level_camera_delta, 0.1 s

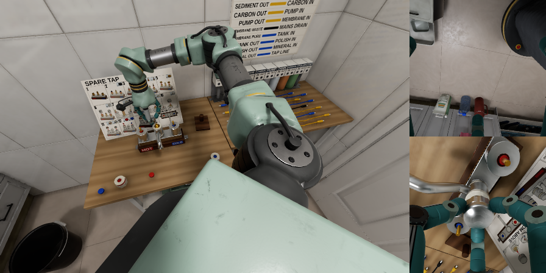R -232 467 485, 0 100 0, -28 0 96, 31, tips 0 -23 146, 21 12 146, -20 11 146. L -476 314 -229, 0 100 0, 54 0 84, 142, tips 0 82 147, 71 -41 147, -71 -41 147. Base. Head -57 50. Camera 651, 0 77 63, 100 0 0

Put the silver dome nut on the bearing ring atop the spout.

R511506511500494500486t500511495i483491492m515492493 L500500500 B500500500
